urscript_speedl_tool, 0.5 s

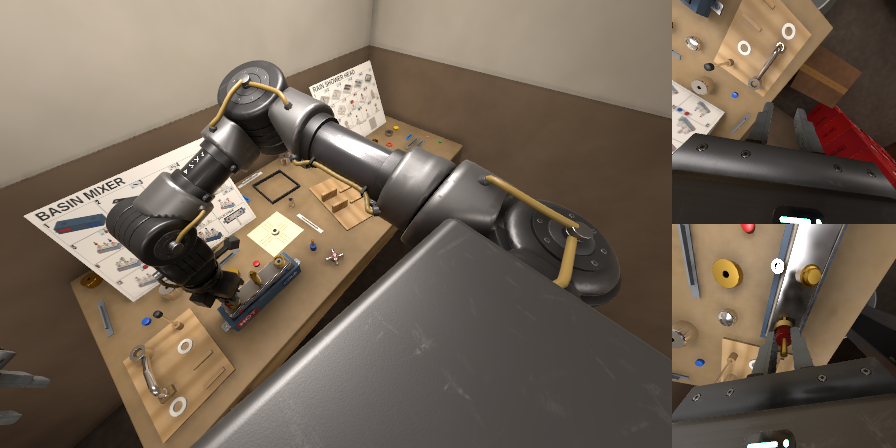R -259 541 189, 0 100 0, 98 0 -19, 20. L -455 411 -2, -1 100 0, -25 0 -97, 31. Base. Camera 643, 0 79 61, 100 0 0

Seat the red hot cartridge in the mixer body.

speedl(in_tool([0.001, 0.000, 0.001, 0.00, 0.00, 0.00]), a=5) # right
rq_move(184) # right
speedl(in_tool([0.000, 0.000, 0.000, 0.00, 0.00, 0.00]), a=5) # left
rq_move(184) # left
set_base([0.000, 0.000, 0.000])
